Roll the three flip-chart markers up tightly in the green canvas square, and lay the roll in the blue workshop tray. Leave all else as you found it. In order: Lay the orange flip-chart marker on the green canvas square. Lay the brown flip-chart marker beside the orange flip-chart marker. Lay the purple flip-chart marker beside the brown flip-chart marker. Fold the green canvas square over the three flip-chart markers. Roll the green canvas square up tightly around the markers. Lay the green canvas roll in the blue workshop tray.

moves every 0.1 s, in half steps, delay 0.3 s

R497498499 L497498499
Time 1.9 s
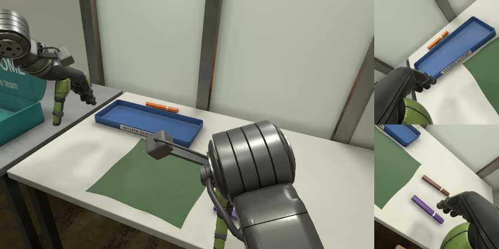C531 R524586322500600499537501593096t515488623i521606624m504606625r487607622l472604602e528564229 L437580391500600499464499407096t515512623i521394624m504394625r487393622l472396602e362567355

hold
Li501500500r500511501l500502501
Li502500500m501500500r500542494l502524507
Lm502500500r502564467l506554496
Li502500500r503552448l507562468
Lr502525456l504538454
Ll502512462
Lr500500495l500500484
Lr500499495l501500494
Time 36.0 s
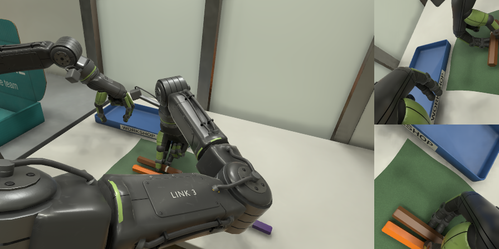C531 R491619389480585452533552579018t516528625i524561625m507560625r490543556l478541551e525578325 L452602422500600499404500472046t515484624i524423625m506422625r490460566l478460559e354563411

R497494495t500491500r500499505l500499504
R497494493m500506500r500499503l501498504
R496496491t499499500i500503500r500501504l501499504
R496498491l501499504
R496498491r500501503l500501503
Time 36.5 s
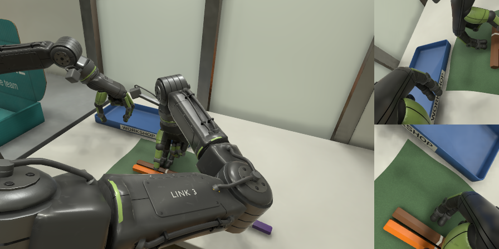C531 R491618389480585452533552579045t516517625i524576625m507576625r490541560l478540555e526578325 L452601422500600499404500472046t515484624i524423625m506422625r490460566l478460559e354563411

R497496493r500500502l500500501
R498486496l500500501
R502474499502500499500r500499501
R505458497r500499501
R515448491504500498500e520460491
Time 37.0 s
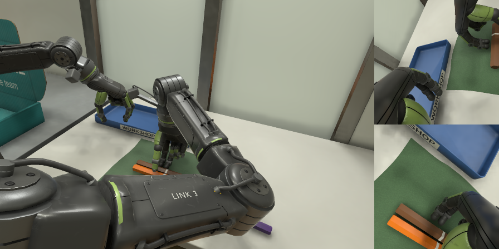C531 R490617387480585452533553579047t515516625i524578625m507578625r490541564l478539559e526578324 L452602422500600499404500472046t515484624i524423625m506422625r490460566l478460559e354563411

R546460463514502493500e544458444
R578482436525506488500r500500501e557476391
R593496421529506486500e551488363
R595498420529506486500e537490352
R594498423529506486500
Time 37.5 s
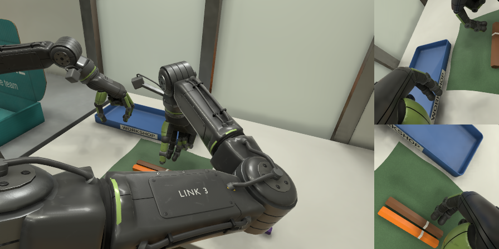C531 R498608383483590459536544582047t515516625i524578625m507578625r490540565l478539560e531571319 L452602422500600499404500472046t515484624i524423625m506422625r490460566l478460559e354563411

R594498423529504486500
R594496423528504485500
R589500427526506485500
R574522441520504491500
R553540457513502494500
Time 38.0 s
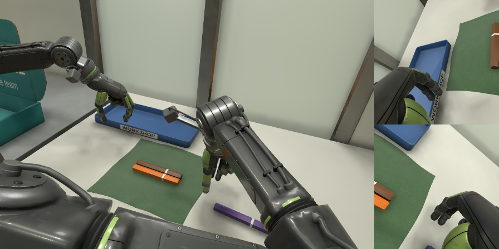C531 R525608362493599487544515589047t515516625i524578625m507578625r490540566l478539560e540565278 L452601422500600499404500472046t515484624i524423625m506422625r490460566l478460559e354563411

R527530478507502497500
R507510492
hold
hold
hold
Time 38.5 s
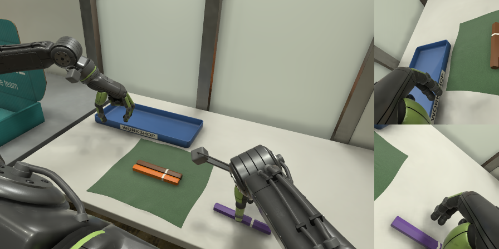C531 R540614351500600501547499588047t515516625i524578625m507578625r490540566l478539560e536551255 L452602422500600500404500472046t515484624i524423625m506422625r490460566l478460559e354564411

hold
R497496499
R496496500
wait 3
R505512497t500505500i500495500m500495500
R512526497
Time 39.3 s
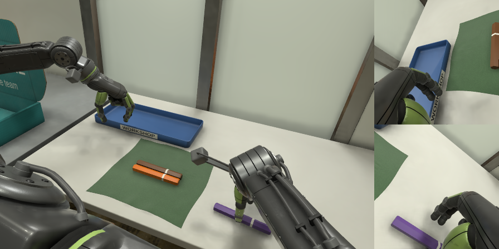C531 R540614351500600501547500588047t515516625i524578625m507578625r490540566l478539560e536551254 L452601422500600500404500472046t515484624i524423625m506422625r490460566l478460559e354563411

R509532496497500499500t500505500i500495500m500495500
R501532497t500505500i500495500m500495500
R497518499t500505500i500495500m500495500
Ri500495500m500495500
R500504500t501505500i500495500m500494500
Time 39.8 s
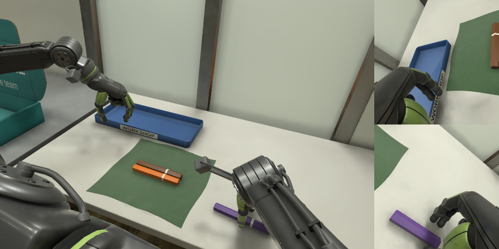C531 R542620351500600499547500588036t515521625i524572625m507572625r490540566l478539560e536552255 L452601422500600500404500472046t515484624i524423625m506422625r490460566l478460559e354563411

R500504500t501506500i500495500m500494500
Rt500507500i500495500m500494500
Rt500508499i500495500m500494500
Rt500509499i500495500m500494500
R500506500502500499500t500509499i500495500m500494500
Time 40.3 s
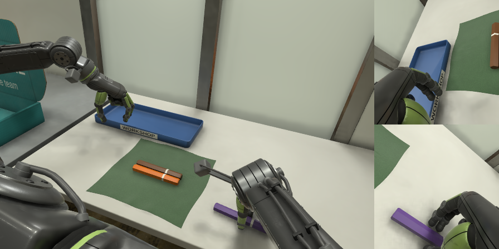C531 R542621351500600499547501588026t515522625i524564625m507564626r490540566l478539560e536553256 L452601422500600500404500472046t515484624i524423625m506422625r490460566l478460559e354563411

Rt500503499i500495500m500499499
hold
Rt501509498i499498499m499496498r500500499
Rt501515497i499496498m499493498r500500497l501501498
Rt502520495i498494497m499492497
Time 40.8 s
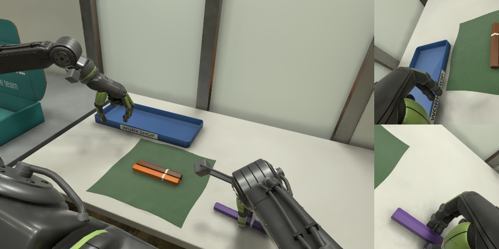C531 R542621351500600500547500588018t515526625i524558626m507559626r490540566l478539560e536553256 L452601422500600500404500472046t515484624i524423625m506422625r490460566l478460559e354563411

R497504499t502519495r500500497l501501497
Rt501514497i499496499m500495498
R498502501t500504500i500499500m500498500r500500501l500500501
R498500501t500498500i501501500m500501500
Rt500496500i500503500m500503500
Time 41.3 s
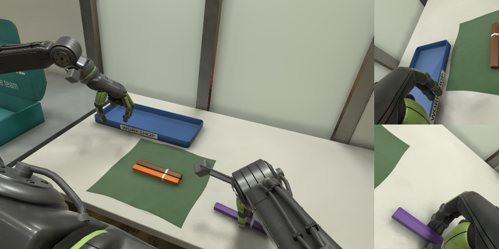C531 R542621351500600500547500588016t515527625i523558625m506557625r490541563l479540557e536553256 L452601422500600500404500472046t515484624i524423625m506422625r490460566l478460559e354563411

R497500499t500494500i500505500m500505500
R496498497t500495500i500508500m500510500r500500501
Rt501496500m500508500l500499501
Rm500504500r500500501
Rr500500501
